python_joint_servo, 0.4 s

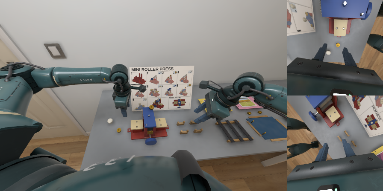R joints 75 45 -78 108 -90 77 -30, 439 -111 213, 1 35 -94, 100 0 1, 46. L joints 78 56 -87 119 -100 88 -13, 391 217 179, 2 1 -100, -97 -23 -2, 51. Torso joints 466. Base. Camera 107 27 598, 68 23 -70, 32 -95 0
right.servo_j([1.312, 0.792, -1.353, 1.882, -1.565, 1.337, -0.527])
right.gripper.move(0.046)
left.servo_j([1.366, 0.976, -1.517, 2.085, -1.746, 1.529, -0.227])
left.gripper.move(0.051)
torso.move(0.466)
base.move(0.000, 0.000, 0.000)

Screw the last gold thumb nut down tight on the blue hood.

left.servo_j([1.228, 1.087, -1.518, 2.133, -1.858, 1.450, 0.431])
